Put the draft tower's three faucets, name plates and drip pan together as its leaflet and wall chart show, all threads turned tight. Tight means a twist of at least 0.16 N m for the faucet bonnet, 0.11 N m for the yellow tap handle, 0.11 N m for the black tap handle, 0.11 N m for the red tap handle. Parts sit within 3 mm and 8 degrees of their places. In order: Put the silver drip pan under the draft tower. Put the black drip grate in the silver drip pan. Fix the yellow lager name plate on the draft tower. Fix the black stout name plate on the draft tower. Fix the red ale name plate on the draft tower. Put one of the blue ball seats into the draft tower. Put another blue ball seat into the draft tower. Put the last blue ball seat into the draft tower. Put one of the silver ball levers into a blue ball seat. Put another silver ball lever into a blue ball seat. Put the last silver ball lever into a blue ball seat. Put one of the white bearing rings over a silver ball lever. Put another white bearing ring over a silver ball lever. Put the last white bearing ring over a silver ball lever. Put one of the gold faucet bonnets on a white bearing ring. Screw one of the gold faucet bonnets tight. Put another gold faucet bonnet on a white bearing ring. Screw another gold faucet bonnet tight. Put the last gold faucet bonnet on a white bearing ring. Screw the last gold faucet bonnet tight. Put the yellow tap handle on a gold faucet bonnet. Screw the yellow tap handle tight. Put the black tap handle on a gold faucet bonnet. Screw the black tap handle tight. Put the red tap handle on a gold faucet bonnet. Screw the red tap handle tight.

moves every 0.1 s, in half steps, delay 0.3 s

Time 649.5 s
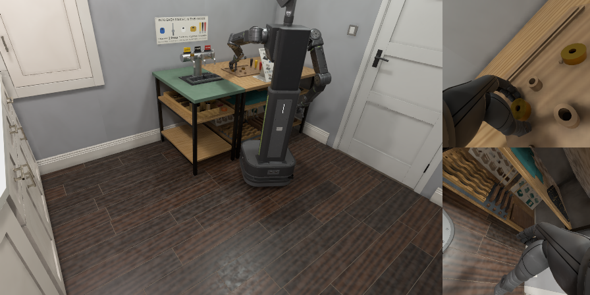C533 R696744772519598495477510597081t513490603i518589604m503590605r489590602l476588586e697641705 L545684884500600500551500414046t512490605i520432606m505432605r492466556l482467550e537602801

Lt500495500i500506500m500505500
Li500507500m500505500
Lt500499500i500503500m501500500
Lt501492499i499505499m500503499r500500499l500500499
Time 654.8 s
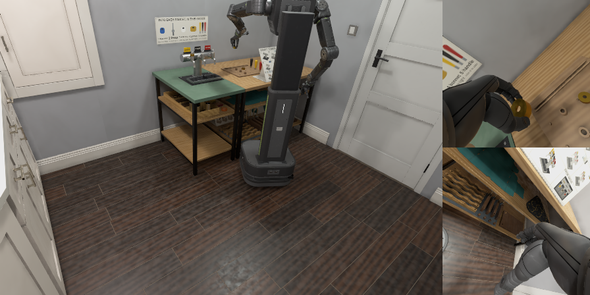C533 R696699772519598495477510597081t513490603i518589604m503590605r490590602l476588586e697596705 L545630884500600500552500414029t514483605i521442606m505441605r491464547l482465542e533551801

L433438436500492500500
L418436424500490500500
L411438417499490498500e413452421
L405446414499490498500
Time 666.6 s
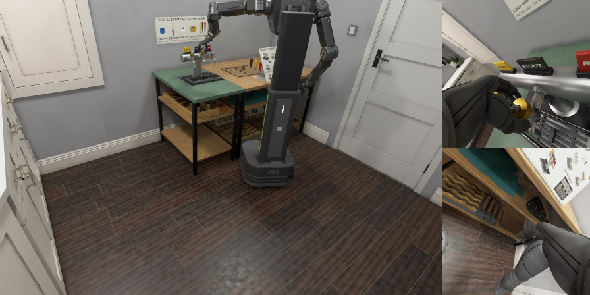C533 R696699772519598495477510597081t513490603i518589604m503590605r489590602l476588586e697596706 L473631818500600499600500502037t512486605i520436605m505436606r491466555l482467550e498546755

Lt501484496i499506498m500506497r500500499l500500498
Lt502474492i498510497m500510495r500500497
Lt503472491i498512497m500512496l501500498
Lm500512496r500500498l501499498
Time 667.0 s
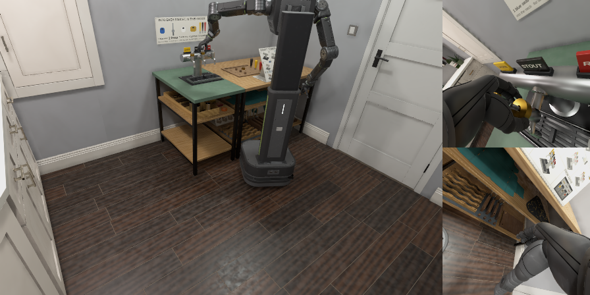C533 R696699772519598495477510597081t513490603i518589604m503590605r489590602l476588586e697596706 L473631818500600499600500502031t513484605i520440606m505440606r491466555l482467550e498546755

Lr500500498
L500498497500518500500i499513497r500500498l500500498
L499498498500560500500r500500498l500500498
L500498500502602499500
L502498499502630499500t502473491i498512497r500500498l500499498
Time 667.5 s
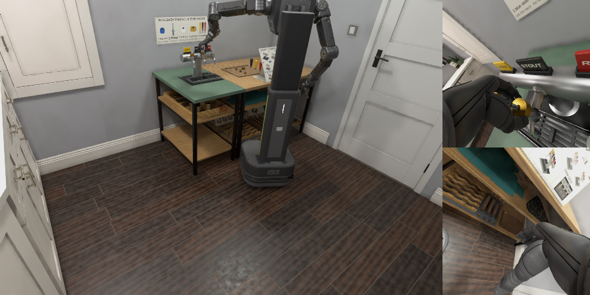C533 R696699772519598495477510597081t513490603i518589604m503590605r489590602l476588586e697596706 L473631818500600499600500502028t513481604i520440605m505440605r492466552l482466547e498546755

L502498499502632499500
L503498498502614499500
L503498498502592499500t501473491r500499499l500499499
L503498498502580499500
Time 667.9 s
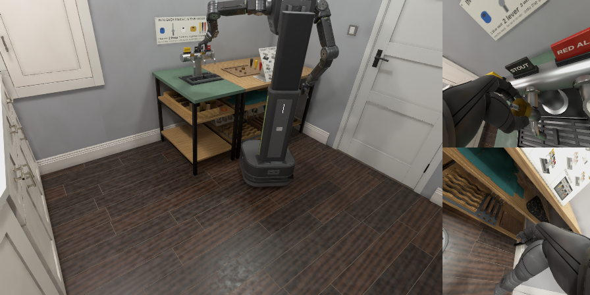C533 R696699771519598495477510597081t513490603i518589604m503590605r489590602l476588586e697596706 L473631818501600499590499456028t513482604i520441605m505441605r492466550l482466545e496544746

L503498498503572500500
L502498499503564500500
L502498499503556500500t502475491m500513495r500499499
L500498500501552502500
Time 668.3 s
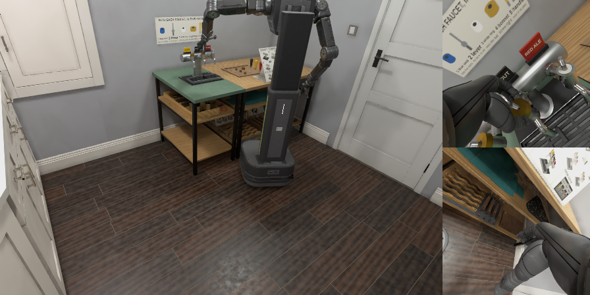C533 R696699772519598495477510597081t513490603i518589604m503590605r489590602l476588586e697596706 L473631818501600498545498410028t513481604i520440605m505440605r492465548l482465543e495541740

L500498500501550502500
L502498499502552499500
L502498499502572499500
L502498499502600499500
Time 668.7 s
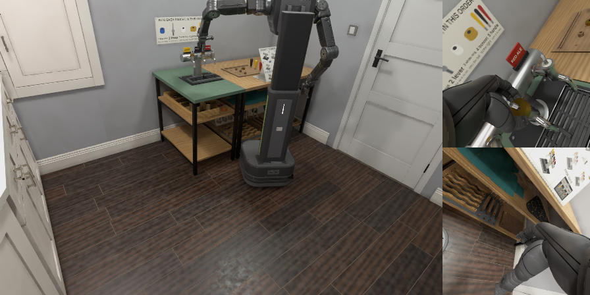C533 R696699772519598495477510597081t513490603i518589604m503590605r489590602l476588586e697596706 L473631818500600499517499401028t513481604i520440605m505440605r492464547l482465543e495541741

L503496500503594498500
L504496499503560498500
L504496499502526499500
Lt500475492m500513496
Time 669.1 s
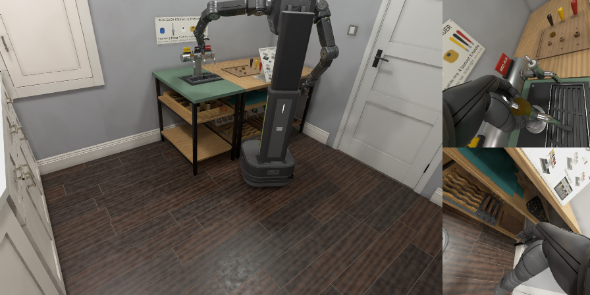C533 R696699772519598495477510597081t513490603i518589604m503590605r489590602l476588586e697596706 L473631818500600498477498403028t513480604i520439605m505440605r492464547l482465543e496545744

hold
hold
hold
Lt500477493i499512497m500512496
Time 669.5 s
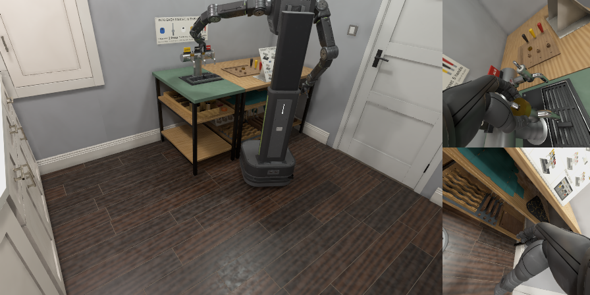C533 R696699772519598495477510597081t513490603i518589604m503590605r489590602l476588586e697596706 L473631818501600500452500412028t513481604i520440605m505440605r492464547l482465543e497549749

Lt500489498i500505499m500505499
Lt501500500i500499500m500499500
Lt501501500i499498500m500499500
Lt500501500i499498500m500498500
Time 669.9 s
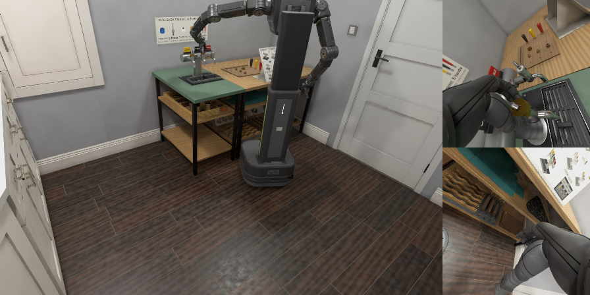C533 R696699772519598495477510597081t513490603i518589604m503590605r489590602l476588586e697596706 L473631818501600500452500412028t512481604i520440605m505440605r492464547l482465543e497549749

L502498499t500501500i500498500m500498500
Lt500503500i500496500m500496500
Lt500504500r500500501l501502502
Lt500502500i500499500m500499500r500502505l500501502
Lr500501504l500501505
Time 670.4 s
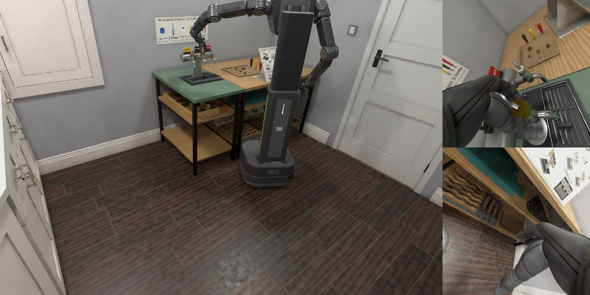C533 R696699772519598495477510597081t513490603i518589604m503590605r489590602l476588586e697596706 L473631818501600500452500412034t512484605i520437605m505437605r492464547l482465543e497549749

Ll500501504
L502498499500468500500r500500502l500500503
L502500499498422501500
L502498496498404501500r500500502l500500501
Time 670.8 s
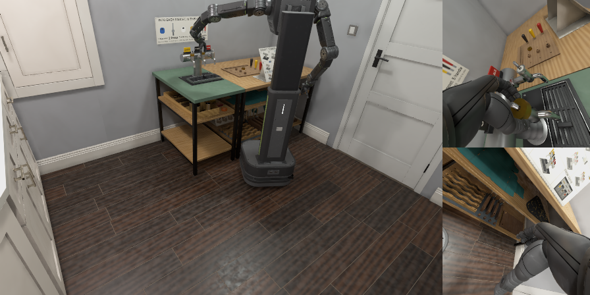C533 R696699772519598495477510597081t513490603i518589604m503590605r489590602l476588586e697596706 L473631818501600500452500412039t512487605i520435605m505435606r492466551l482467548e497549749

L503494498501414502500r500500502
L504494499503432500500
L504496502503444500500r500500502l501500501
L504498502503448500500
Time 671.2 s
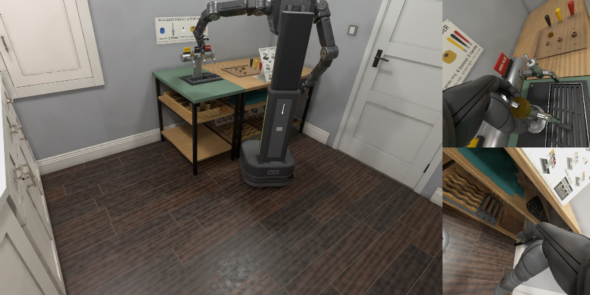C533 R696699771519598495477510597081t513490603i518589604m503590605r489590602l476588586e697596706 L473631818500600498495498400039t512487605i520435605m505435606r492466554l482467549e495544742

L504498502502446499500
L506498501500440500500
L503496500501434502500
L500494503502428503500
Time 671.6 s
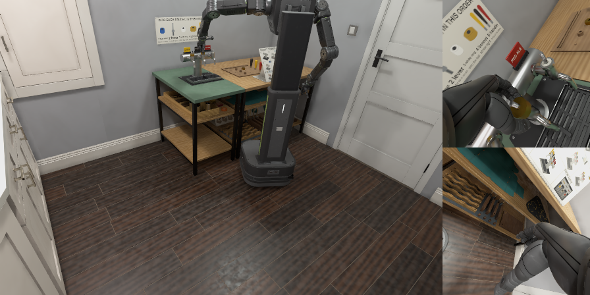C533 R696699772519598495477510597081t513490603i518589604m503590605r489590602l476588586e697596706 L473631818501600499527499404039t512487605i520435605m505435606r492466556l482467550e495541740

L497496502502418503500e502504519
L498496501501398502500
L500496503501378502500
L501498502500364503500e515526575
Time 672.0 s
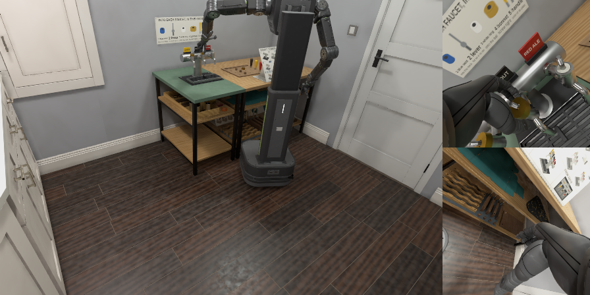C533 R696699771519598495477510597081t513490603i518589604m503590605r489590602l476588586e697596706 L474631818501600499558498419039t512487605i520435605m505435606r492466556l482467550e495541740

L504498499498376504500
L504496499498416504500
hold
hold
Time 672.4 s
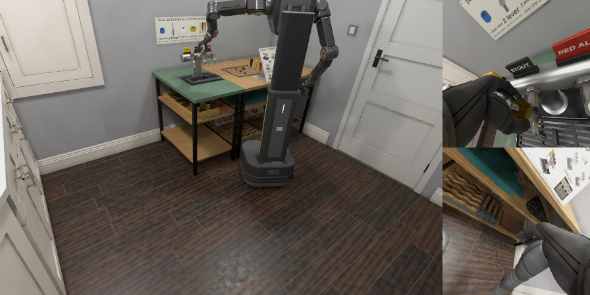C533 R696699771519598495477510597081t513490603i518589604m503590605r489590602l476588586e697596706 L473631818502600501597499475039t512487605i520435605m505435606r492466556l482467550e496544747

hold
hold
Lt501498500i500502500m500502500
Lt501495500i500505500m500505500
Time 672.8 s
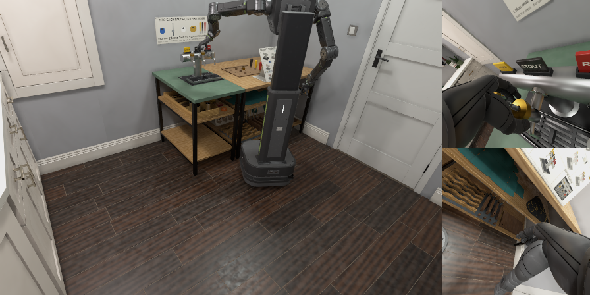C533 R696699772519598495477510597081t513490603i518589604m503590605r489590602l476588586e697596706 L473631818500600500600500501039t512487605i520435605m505435606r492466556l482467550e498546754

Lt500495500i500505500m500505500
Lt500498500i500505500m500506500
Li500501500m500501500
Lt501490498i499505499m500504498r500500499l500500499
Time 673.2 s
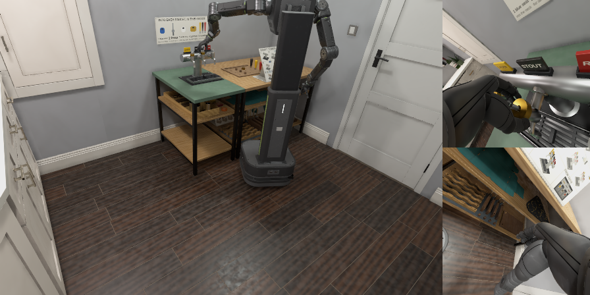C533 R696699772519598495477510597081t513490603i518589604m503590605r489590602l476588586e697596706 L473631818500600500600500501033t513484605i520438605m505438606r492466556l482467550e498546754

Lt502480495i499509498m500509497r500500497l500500498
Lt503472491i499513496m500513495
Ll500500498
Lt503473491i498514496m499513495r500500498l501500498
L502498499500502500500r500500498
L502498499500536500500t503473491r500500498l500500498
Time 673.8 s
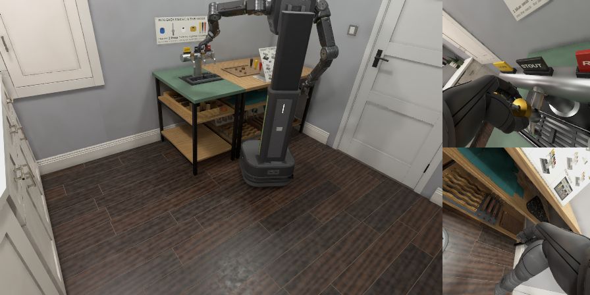C533 R696699772519598495477510597081t513490603i518589604m503590605r489590602l476588586e697596706 L473631818500600500600500501029t513482604i520441605m505441605r492466553l482467548e498546754

L502498499502582499500
L502498499502620499500r500500498l500500498
L502498499502636499500
L503498498500624500500t501473491m501512496r500500498l500499498
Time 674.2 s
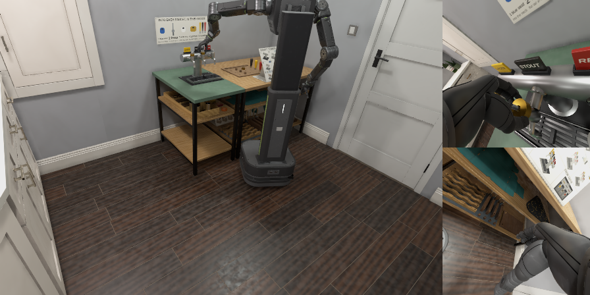C533 R696699772519598495477510597081t513490603i518589604m503590605r489590602l476588586e697596706 L473631818500600499600500491028t513482604i520441605m504441605r492466551l482467546e498546754

L503498498500602500500
L503498498502584499500
L503498498502576499500r499499499l500499499
L503498498502568499500
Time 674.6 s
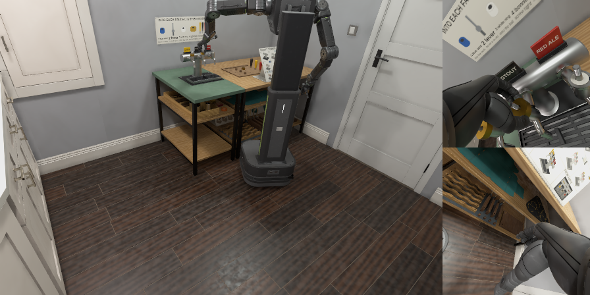C533 R696699771519598495477510597081t513490603i518589604m503590605r489590602l476588586e697596706 L473631818500600499568499427028t514482604i520440605m505441605r492466549l482466544e495542743

L503498498503560500500
L502498499503554500500
L502498499501552502500t501474491m500514495r500499499
L502498499500552500500
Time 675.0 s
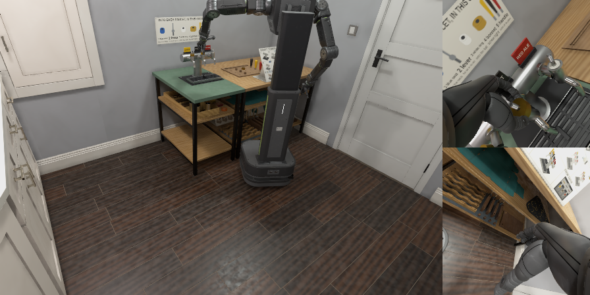C533 R696699772519598495477510597081t513490603i518589604m503590605r489590602l476588586e697596706 L473631818501600498531498405028t513481604i520440605m505441605r491465548l482465543e495541740

L502498499500564500500
L502498499502592499500
L503498498503600498500
L503496498505576496500
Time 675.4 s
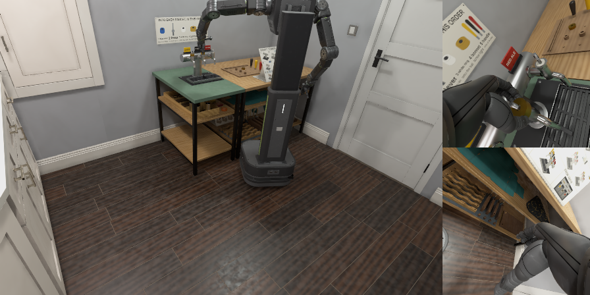C533 R696699772519598495477510597081t513490603i518589604m503590605r489590602l476588586e697596706 L473631818500600498501498400028t513481604i520440605m505441605r491464547l482465543e495542741

hold
hold
hold
hold
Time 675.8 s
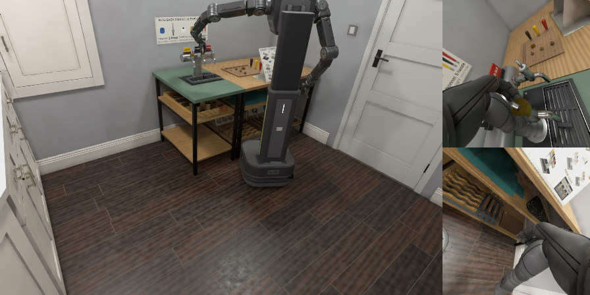C533 R696699772519598495477510597081t513490603i518589604m503590605r489590602l476588586e697596706 L473631818501600500455500411028t513481604i520440605m505441605r491464547l482465543e497548748

Lt500478493i498513497m500512496
Lt500491498i499505499m500505499
Lt500501500i500499500m500499500
hold
Lt500501500i500499500m500499500
Lt500502500i500498500m500498500
Lt500504500i500496500m500497500
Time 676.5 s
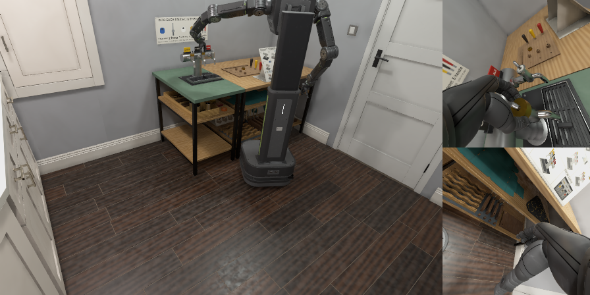C533 R696699772519598495477510597081t513490603i518589604m503590605r489590602l476588586e697596706 L473631818501600500452500412032t513483604i520438605m505439606r491464547l482465543e497549749

Lm500497500
L503498500500498500500i500499500r500500501l500500501
L503500500498462501500i500501500r500501503l500501503
L502500499497420502500t500499500
L502498496498404501500r500501505l501502504
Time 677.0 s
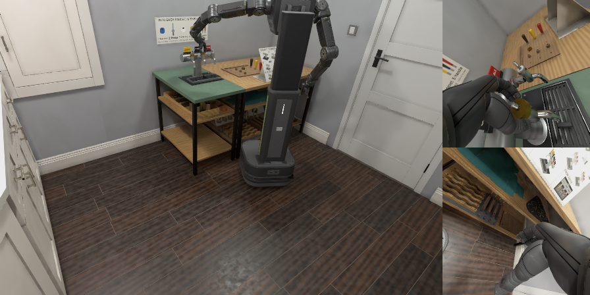C533 R696699772519598495477510597081t513490603i518589604m503590605r489590602l476588586e697596706 L473631818501600500452500412039t513487604i520434605m505435606r491464547l482465543e497549749

L503494498503416500500l500500503
L504494499504434502500r500500503
L503496500503442500500r500500502l500500501
L504498502502446499500r500500502l500500501
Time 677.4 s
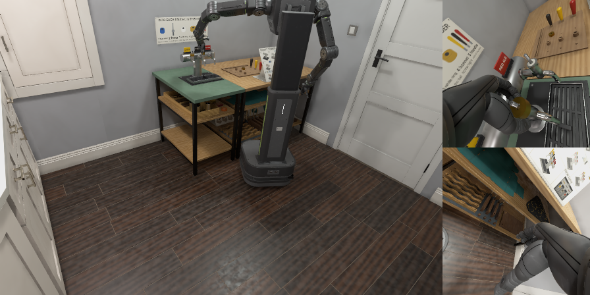C533 R696699772519598495477510597081t513490603i518589604m503590605r489590602l476588586e697596706 L473632818500600498491498400038t513486604i520435605m505435606r492466552l482467547e496545743

L504498502502444499500
L503498500500438500500
L501496502501432502500l501500501
L500496503502428503500
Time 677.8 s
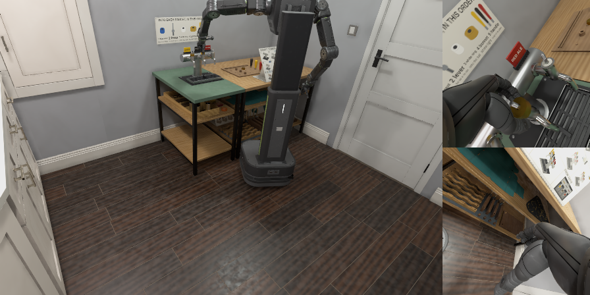C533 R696699772519598495477510597081t513490603i518589604m503590605r489590602l476588586e697596706 L473631818501600499525498403038t513486604i520435605m505435606r492466554l481466548e495541740

L500494503502416503500
L500496503501394504500l500501501e505514539
L500496500500374503500
L501496502500362503500
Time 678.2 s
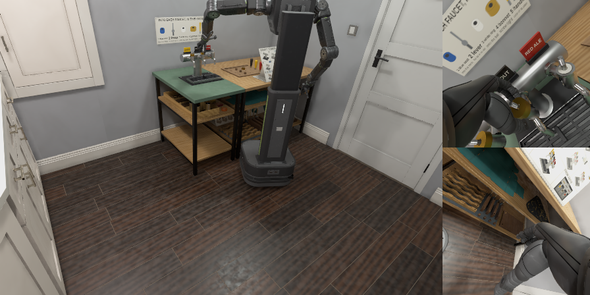C533 R696699771519598495477510597081t513490603i518589604m503590605r489590602l476588586e697596706 L473631818501600499560498420038t513486604i520435605m505435606r492466555l482466549e495541740

L503498500500382503500
L504498499498426501500
hold
hold
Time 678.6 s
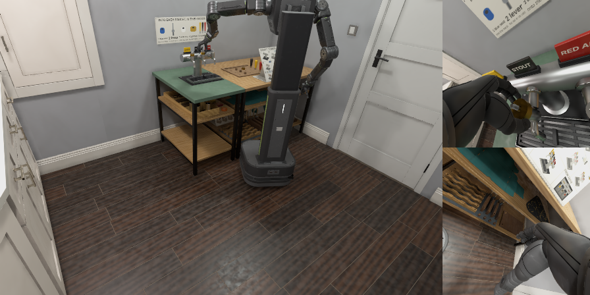C533 R696699771519598495477510597081t513490603i518589604m503590605r489590602l476588586e697596706 L473631818501600500598499479038t513486604i520435605m505435606r492466555l482467550e496545748

hold
hold
Lt500497500i500503500m500503500
Lt500495500i500505500m500506500
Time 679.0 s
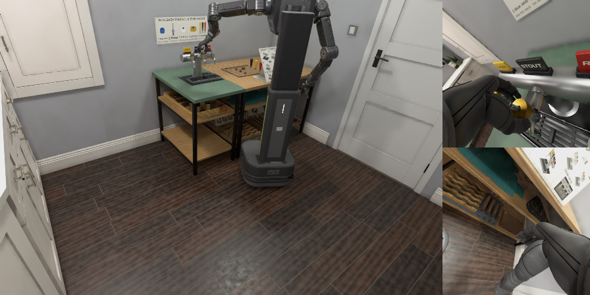C533 R696699772519598495477510597081t513490603i518589604m503590605r489590602l476588586e697596706 L473631818501600500600499501038t513486604i520435605m505435606r492466555l482467550e498547754

Li500505500
Lt500501500i500505500m500506500
Lt500496500i499503500m500503499
Lt501485497i499507498m500507497r500500499l501500498
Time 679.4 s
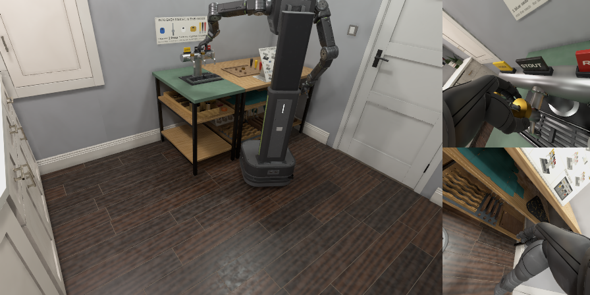C533 R696699772519598495477510597081t513490603i518589604m503590605r489590602l476588586e697596706 L473631818501600500600499501033t513484604i520439605m505439606r492466555l482467550e498547754

Lt502474493i498511497m500510496r500500498
Lt502472491i499512496m500512495
Lt503472491i499514496m500513495r500500498l501500498
Lt503476493i499512497m500512496r500500498
L503498500500506500500t502481495i498510498m499509497r500500498l500500498
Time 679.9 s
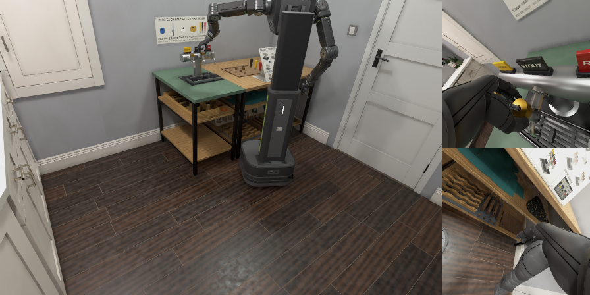C533 R696699772519598495477510597081t513490603i518589604m503590605r489590602l476588586e697596706 L473631818501600500600499501029t512482604i520441605m505441605r492466553l483467548e498547754

L503498500500546500500r500500498l500500498
L503498500500590500500r500500498
L502498499501624502500t502480495r500500498l500500498
L503498498503634500500t502479494m501510497r500500498
L503498498502618499500t502476493i499512497m501511496r500499498l500499498
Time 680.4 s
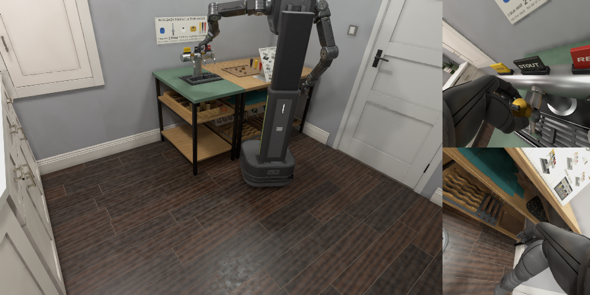C533 R696699772519598495477510597081t513490603i518589604m503590605r489590602l476588586e697596706 L473631818501600499599499487029t512483604i520440605m504441605r492466551l482467546e498547753

L503498498502598499500t502474492i499514496m500512496
L504498499502582499500t502473491i499515496m500513495r500499499
L504498499502574499500l500499499
L503498498503566500500m500514495r500499499
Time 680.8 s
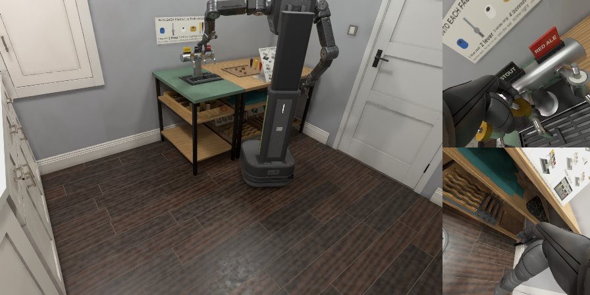C533 R696699771519598495477510597081t513490603i518589604m503590605r489590602l476588586e697596706 L473631818501600499567499425029t513482604i520440605m505441605r492466548l482467544e495542742

L502498499503558500500
L502498499501554502500
L502498499501552502500
L502498499502554499500
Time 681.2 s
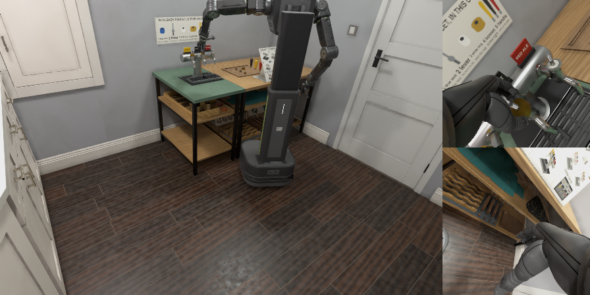C533 R696699772519598495477510597081t513490603i518589604m503590605r489590602l476588586e697596706 L473631818501600499529499404028t513481604i521440605m505440605r492465547l482465543e495541740

L502498499502572499500
L503498498502600499500
L504498499503596498500
L504498499503564498500
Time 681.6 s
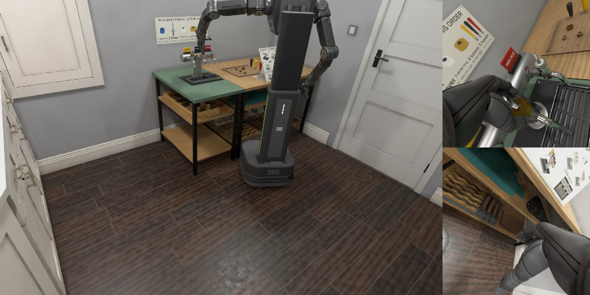C533 R696699772519598495477510597081t513490603i518589604m503590605r489590602l476588586e697596706 L473631818500600499499499400028t513481604i521440605m505441605r492464547l482465543e495543741

hold
hold
hold
hold
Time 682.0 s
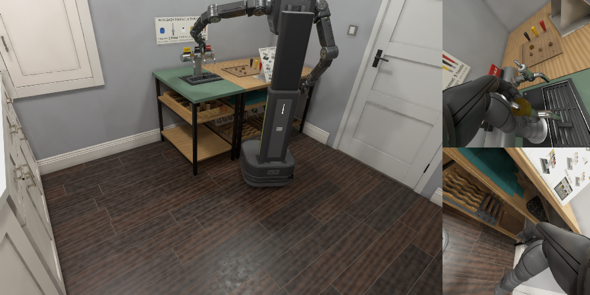C533 R696699772519598495477510597081t513490603i518589604m503590605r489590602l476588586e697596706 L473631819501600500453500412028t514481604i521440606m505441605r492464547l482465543e497550748

Lt501481495i498511497m500510497
Lt500494499i499503499m500503499
Lt500501500i500499500m500499500
Lt500501500i500499500m500499500
Lt500501500i500498500m500498500
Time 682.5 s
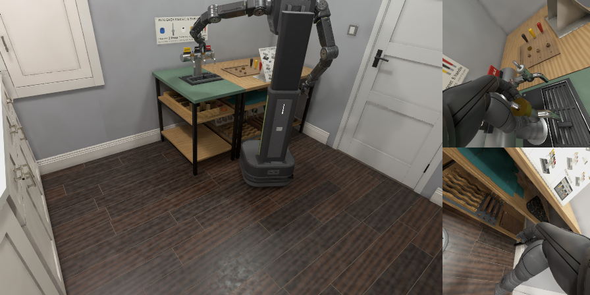C533 R696699772519598495477510597081t513490603i518589604m503590605r489590602l476588586e697596706 L473631819500600500452500412029t514482604i520440605m505441605r492464547l482465543e497550749

L503498498t500502500i500498500m500498500
Lt500504500i500496500m500496500
hold
Lt500501500i500499500m500498500r500502502l500501503
Lr500502505l500501502
L502498499500490500500t499499500l500501505
